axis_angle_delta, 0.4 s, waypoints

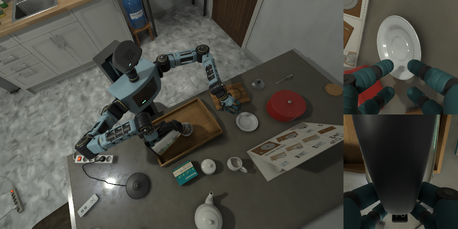R 381 -201 980, -2 -5 -100, 94 -34 0, 0, tips 18 -7 128, 19 3 129, -19 17 129, -19 -21 130. L 636 285 842, 71 12 -70, -69 -12 -72, 15, tips 19 15 131, 19 -16 131, -19 -15 131, -19 16 131. Base. Camera 690 -250 1781, -36 25 -90, 76 64 -13

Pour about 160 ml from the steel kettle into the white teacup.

right position: -0.1 0.1 0.4; rotation: 0.84 -0.54 0.00 0.7; gripper: 0.0; thumb: 0.0 2.0 -1.1; index: 0.1 -3.2 -2.4; middle: 0.0 -4.1 -3.0; ring: 0.0 4.3 -3.0
left position: -0.1 0.0 0.1; rotation: 0.27 -0.92 -0.29 0.1; gripper: 1.5; thumb: 0.0 0.0 0.0; middle: 0.0 -0.1 0.1
